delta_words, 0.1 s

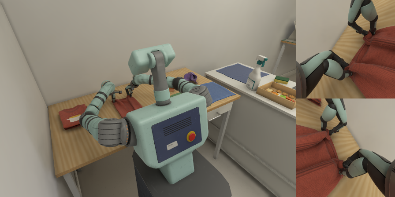R -175 726 1155, 0 100 0, -80 0 60, 0, tips 12 30 105, 18 42 105, 4 43 106. L -290 726 1096, 0 100 1, 16 1 -99, 0, tips 12 -30 105, 19 -42 105, 4 -42 106. Base. Camera 1523, -2 55 84, 100 4 0

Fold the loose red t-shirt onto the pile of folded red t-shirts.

R right 2 up 17 near 3 tipaway 1 cw 1 tipleft 1t505536479i498477486m502486491 L right 2 up 17 near 5 tipaway 1 ccw 1t505465481i496522487m500511493 B500500500
